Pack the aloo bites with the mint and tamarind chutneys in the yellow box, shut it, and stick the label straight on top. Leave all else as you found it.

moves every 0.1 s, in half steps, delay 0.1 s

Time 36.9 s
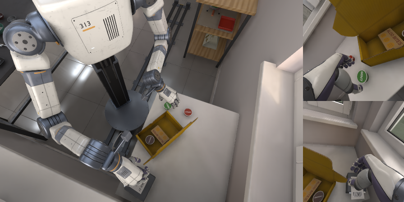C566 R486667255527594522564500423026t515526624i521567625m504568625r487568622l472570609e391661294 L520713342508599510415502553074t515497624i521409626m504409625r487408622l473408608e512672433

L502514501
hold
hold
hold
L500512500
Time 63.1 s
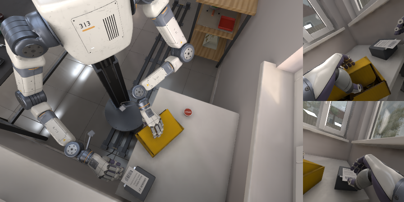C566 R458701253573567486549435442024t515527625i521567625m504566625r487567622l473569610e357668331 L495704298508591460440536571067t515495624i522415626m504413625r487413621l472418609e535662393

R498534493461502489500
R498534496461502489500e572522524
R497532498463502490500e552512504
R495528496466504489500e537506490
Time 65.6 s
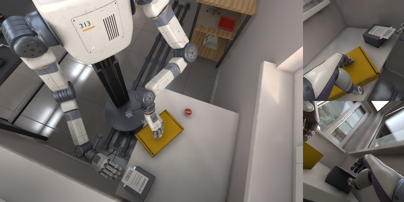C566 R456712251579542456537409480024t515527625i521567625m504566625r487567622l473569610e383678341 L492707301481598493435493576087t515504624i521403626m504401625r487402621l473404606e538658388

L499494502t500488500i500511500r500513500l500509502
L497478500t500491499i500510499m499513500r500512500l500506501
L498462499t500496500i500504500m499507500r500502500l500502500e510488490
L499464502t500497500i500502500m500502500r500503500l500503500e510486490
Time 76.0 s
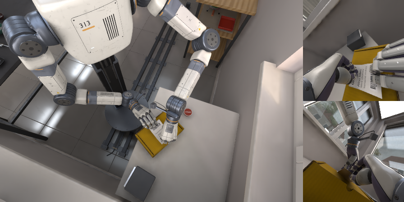C566 R500704307559542431533410472001t515538625i521554625m504554626r488550621l472551609e386678337 L512708291499600496525504597000t515458624i521448625m504451625r487450622l472447609e557636386

R501496498t500485499m500512500l500515500
R500496500t500487499i500507500r500509500
R498498503r500508501l501505499
hold
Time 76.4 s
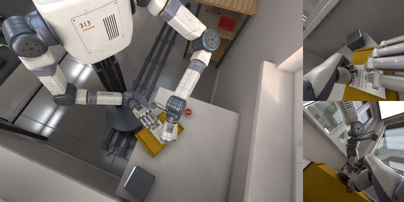C566 R500704307559542431533410472027t516523624i521566625m504566626r488561621l472566609e386678337 L512708291499600496525504597000t515458624i521448625m504451625r487450622l472447609e557636386

R496500505t499500500 Lt501492498
R494500505t499501500
Rt499503500
R495500506t499504500
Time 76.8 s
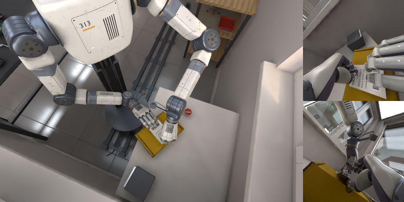C566 R499704307559542431533410473030t516521624i521566625m504567626r488567622l472568609e385678338 L512708291499600496525504597000t515457624i521448625m504450625r487450622l472447609e557636386

R494500508 Li500506498
R490502513t499504500
R486502515t499503499
R485500516t499503499
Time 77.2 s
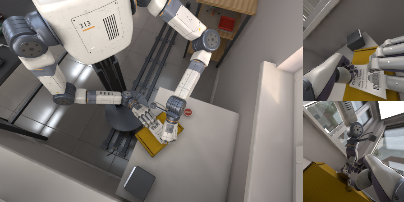C566 R498704308559542431533409473027t515525625i521566625m504567626r488567622l472568609e384678338 L512708291499600496525504597000t516457624i522448626m504450625r487450622l472447609e557636386

R486500515
Rt500501501
R500502500t501500501
hold
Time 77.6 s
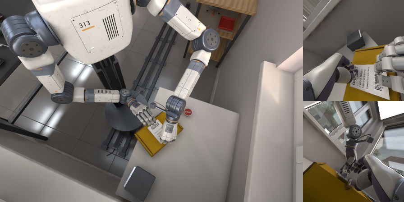C566 R496704311559542431533410472024t514527624i521566625m504567626r488567622l472568609e382677340 L512708291499600496525504597000t516457624i522448626m504450625r487450622l472447609e557636385

hold
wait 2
R504502498
hold
hold
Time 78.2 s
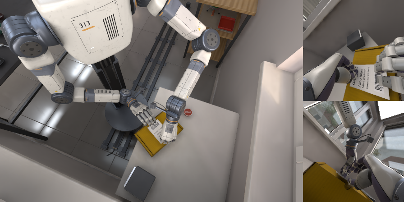C566 R496704311559542431533410472024t515527625i521566625m504567626r488567622l472568609e382677340 L512708291499600496525504597000t516457624i522448626m504450625r487450622l472447609e557636386

hold
R492500504e492498494
R478496509t500495500i500506500m500505500r500505500l500506500
R466488502t500485500i500516500m500514500r500511500l500515501 L503502502
R454478488m500514500r500511500l501514500 L501494506
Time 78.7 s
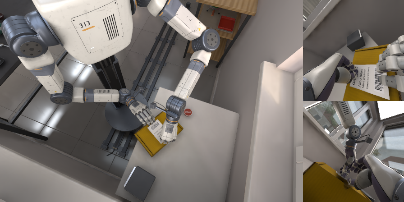C566 R494703312559542431533410472026t515526625i521567625m504568626r488568622l472569609e380677339 L512708291499600496525504597000t516457624i522448626m504450625r487450622l472447609e557636386

R444464471r500511500l501509500 L488488516
R436456462 L474488528
R435452457e429470465 L466496535500502500500
R440456460l500501500e436468462 L470504533
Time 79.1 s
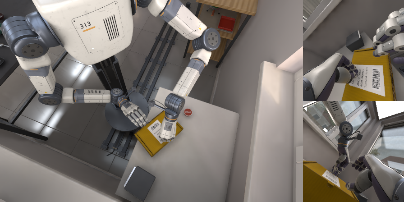C566 R483697307559543431533410472054t515513625i521582625m504582626r488581622l473584609e368673336 L510707294499600497525504597000t515457624i522448626m504450625r487450622l472447609e557637388

R455468467e453474473 L483514520
R472480477 L495520506
R487492490 L499516502
R497498498 Lt501497499i499503499m500501500
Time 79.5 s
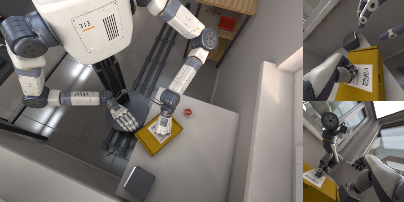C566 R473689301559543432533410472055t515512625i521582625m504582626r488583622l473585609e357668330 L506709299499600496526504597000t515457624i522448626m504450625r487450622l472447609e557639391

L499498502t501494497i499505498
L496488505t501493497
R501500498 L488484513i499506498
L477488528t501493498
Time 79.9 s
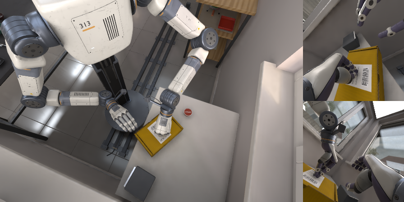C566 R473689300559543431533410472055t515512625i521582625m504582626r488583622l473585609e356668330 L505708300499600497526503597000t515457623i521448626m504450625r487450622l472447609e557639391

L470500533
L474510531
L484518518
L495522506
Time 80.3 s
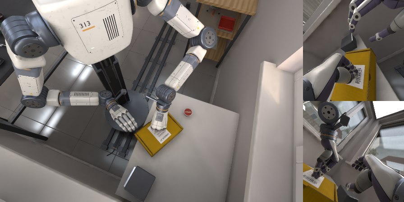C566 R472689300559542431533410472055t515512625i521582625m504582626r488583622l473585609e357668330 L500707306499600496526504597000t514457624i521448626m504450625r487450622l472447609e556641395

L500516500t501497499i500504499e500500497
Lt501496499
Lt501494498i500505498
hold
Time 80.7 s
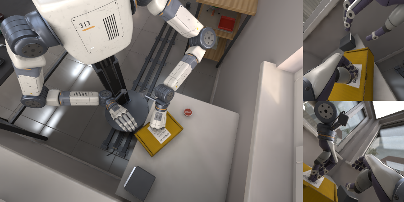C566 R472689301559542431533410472055t515512625i521582625m504582626r488583622l473585609e357668330 L499709306499600496526504597000t514457624i521448626m504451625r487450622l472447609e556642395

hold
L502498501t501498499i499501499m500498500r500497500l500497500
L503486502t501511501i500490501m500489501r500488501l498489502
L511466506t501523502i500478501m500471503r499477501l499474501
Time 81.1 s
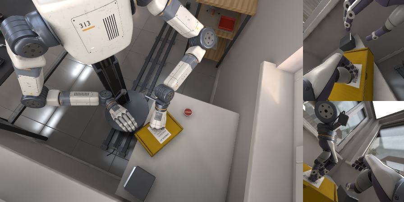C566 R473689300559542431533410472055t515512625i521582625m504582626r488583622l473585609e357668330 L499709306499600497526504597000t515457624i521448626m504450625r487449622l472447609e556642395

L524454515t501528501i501476500m500470501r500476500
L540454530t500522500i499484499m501480499r501484499l501485499
L556456542i499488499m501492498r501490499l502491498
L564458545m500498499r500494500
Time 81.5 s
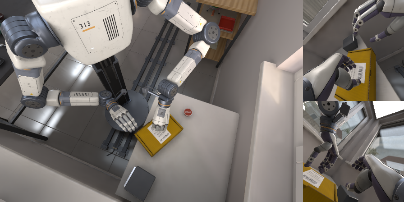C566 R472689300559543431533410472055t515512625i521582625m504582626r488583622l473585609e357668330 L504701310499600497526504597046t516483625i522425626m504420626r487424622l471422610e560636399

L565458546i500496500l501496499
L559460544r500498500
L555462541
L541472528
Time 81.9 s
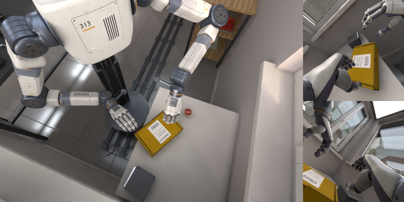C566 R473689300559543431533410472055t515512625i521582625m504582626r488583622l473585609e357668330 L516693318499600496526504597055t515488625i521418626m504419625r487418622l473416609e567625413

L528484519
L513492510e504482511
hold
hold
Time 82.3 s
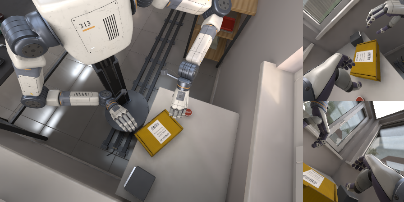C566 R473689300559542431533410472055t515512625i521582625m504582626r488583622l473585609e357668330 L524688324499600496526504597055t515488625i521418626m504418625r487418622l473416609e568619419

hold
hold
hold
hold
